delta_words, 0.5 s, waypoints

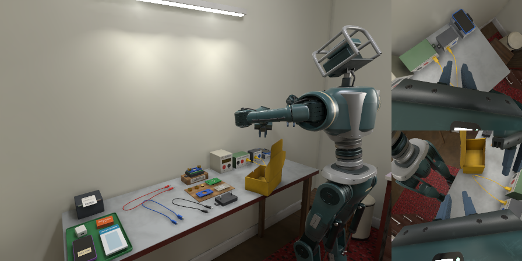R 634 322 1440, -25 74 -63, -93 1 37, 27. L 444 387 1440, 14 86 50, 96 1 -29, 23. Base. Camera 629, -1 23 97, 100 4 0

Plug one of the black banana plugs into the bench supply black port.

R down 1 tipaway 0 L left 4 up 70 near 32 tipaway 2 cw 22 tipright 1 B500500500
